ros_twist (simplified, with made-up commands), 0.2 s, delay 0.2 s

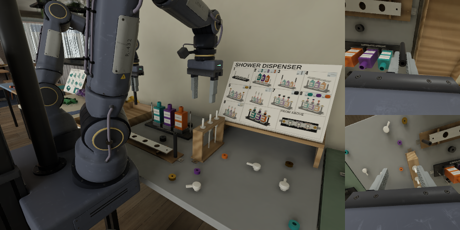R 373 -300 282, 0 0 -100, 19 98 0, 66. L 469 173 235, 0 0 -100, 0 100 0, 14. Base. Camera -163 -608 444, 72 60 -35, 63 -77 -2

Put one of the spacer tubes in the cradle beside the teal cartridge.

right_twist: {linear: {x: 0.000, y: 0.000, z: 0.000}, angular: {x: 0.00, y: 0.00, z: 0.00}}
right_gripper: {position: 0.066}
left_twist: {linear: {x: 0.180, y: -0.025, z: 0.036}, angular: {x: 0.00, y: 0.00, z: 0.00}}
left_gripper: {position: 0.007}
cmd_vel: {linear: {x: 0.000, y: 0.000}, angular: {z: 0.00}}
